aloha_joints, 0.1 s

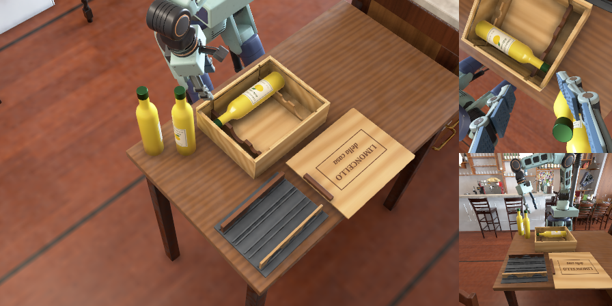R joints 16 41 -59 83 39 95 59, 352 -338 284, -1 33 -94, 68 -69 -25, 63. Torso joints 368. Base. Camera 997 -876 1287, -39 37 -85, 68 73 1
[0.281, 0.709, -1.035, 1.447, 0.677, 1.665, 1.036, 0.46, 0.368, 0.000, 0.000, 0.000]

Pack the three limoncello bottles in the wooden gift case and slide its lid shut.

[0.232, 0.660, -1.117, 1.456, 0.640, 1.615, 1.139, 0.46, 0.368, 0.000, 0.000, 0.000]
